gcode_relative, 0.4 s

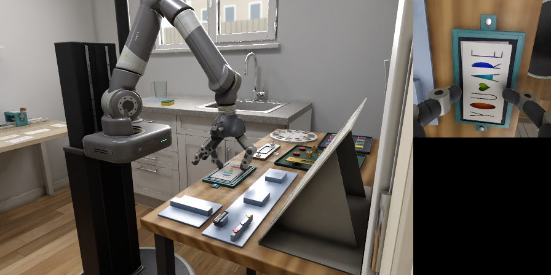R 452 95 35, 8 0 -100, -100 -1 -8, 63, tips 0 -44 168, 30 125 156, 0 42 171, -30 125 157. Camera 864 -718 379, -51 82 -26, 85 52 -2

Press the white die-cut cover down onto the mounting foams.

G91 G1 X-2.1 Y-0.4 Z2.7 A0.0 B0.0 C0.0 S62.2
